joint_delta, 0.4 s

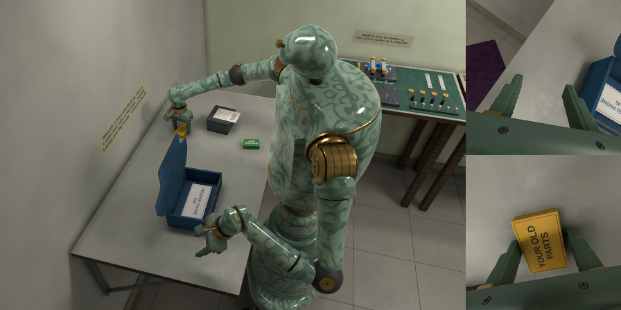R joints 43 49 -48 62 89 -91 -29, 476 -464 16, -1 0 -100, 87 -49 -1, 62. L joints 4 38 -16 131 55 -95 68, 421 244 141, 57 -15 -81, -1 -99 17, 55. Torso joints 409. Base. Camera 387 841 1145, -8 -70 -71, -99 11 1

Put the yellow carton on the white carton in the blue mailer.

R501499500498500499500494 B500500500
